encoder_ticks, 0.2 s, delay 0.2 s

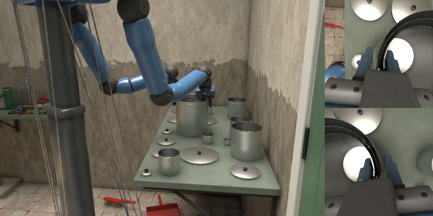R joints -5 15 90 11 -78 -24, 625 -125 170, 45 23 -86, 49 -87 2, 27. L joints -34 14 92 -26 -91 59, 544 21 170, 44 24 -87, 48 -88 1, 28. Torso joints 769. Base. Camera -559 -1034 584, 66 70 -28, 73 -69 -3
1992,2222,3075,2177,1166,1773,27,1661,2211,3091,1749,1017,2721,28,769,0,0,2048

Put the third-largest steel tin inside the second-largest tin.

1984,2218,3082,2167,1167,1783,26,1656,2220,3077,1745,1012,2723,26,769,0,0,2048
